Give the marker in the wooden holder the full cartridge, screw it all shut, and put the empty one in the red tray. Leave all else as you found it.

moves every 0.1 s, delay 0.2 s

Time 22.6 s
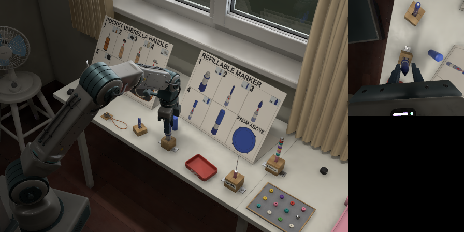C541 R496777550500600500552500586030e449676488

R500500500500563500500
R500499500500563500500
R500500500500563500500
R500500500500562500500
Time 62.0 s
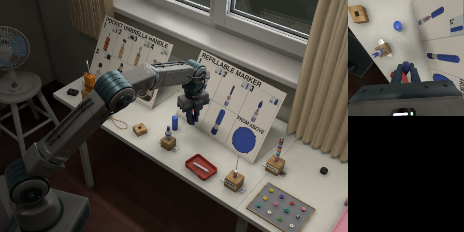C541 R518767552500600500575500566020e457684490

R456497495499443501500
R461505496499451501500
R473514497500466500500
R486516498500482500500
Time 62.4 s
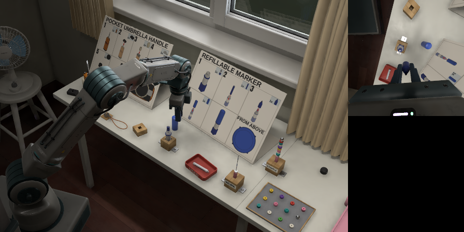C541 R501764550500600500504500600020e452676482

R494509499500493501500
hold
R500500500500500500500
hold
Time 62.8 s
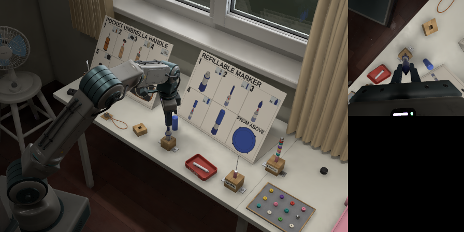C541 R496768550500600500480500598020e452675481

hold
R501501499
R501503499
R500505499
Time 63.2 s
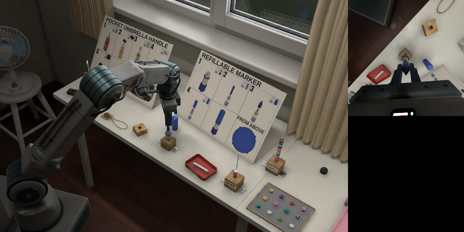C541 R496769550500600500480500598020e452675481

R500506499
R500506499
R500506499
R500506500
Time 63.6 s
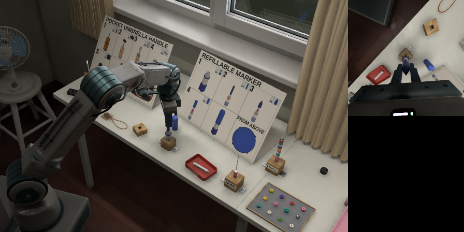C541 R496770549500600500480500598020e452676481

R500506500
R500506500
R500505500
R500505500
